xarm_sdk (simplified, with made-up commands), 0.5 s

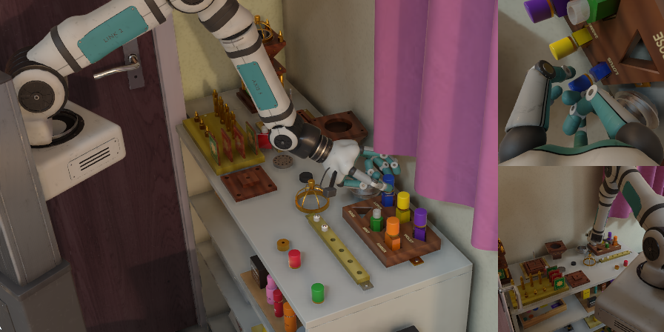R 599 -440 86, 50 -69 -53, 67 69 -27, 31, tips 0 -27 147, -22 7 87, -9 -14 111, -16 22 147, -39 -13 146. Base. Camera -594 -1286 1115, 57 61 -55, 69 -72 -8
arm.set_servo_cartesian([598.7, -440.4, 85.6, -153.5, 53.5, 157.7])
arm.set_gripper_position(167)
arm.move_thumb(0.0, -26.9, 146.6)
arm.move_index(-21.5, 7.3, 87.2)
arm.move_middle(-9.4, -14.1, 111.4)
arm.move_ring(-16.0, 21.6, 146.9)
arm.move_little(-38.7, -13.0, 146.5)
base.move(0.0, 0.0, 0.0)

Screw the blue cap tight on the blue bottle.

arm.set_servo_cartesian([597.9, -444.6, 86.0, -154.1, 53.7, 184.9])
arm.set_gripper_position(177)
arm.move_thumb(0.0, -26.7, 145.8)
arm.move_index(-20.1, 6.6, 93.4)
arm.move_middle(-11.5, -16.4, 104.8)
arm.move_ring(-16.2, 22.1, 147.0)
arm.move_little(-38.6, -13.0, 146.4)
